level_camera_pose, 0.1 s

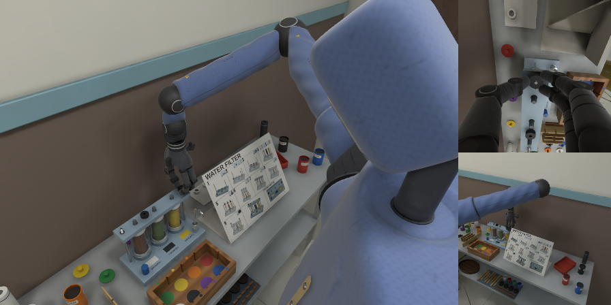R -170 759 836, 0 100 -1, 78 0 -63, 18, tips 0 -21 176, 15 20 178, -15 19 178. Base. Camera 1822, 1 58 81, 100 -2 0
R457690459500600499578500437018t500500500i500500500m500500500 B500500500

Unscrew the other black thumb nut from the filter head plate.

R457690459500600499596500473003t500510496i500493498m500494498
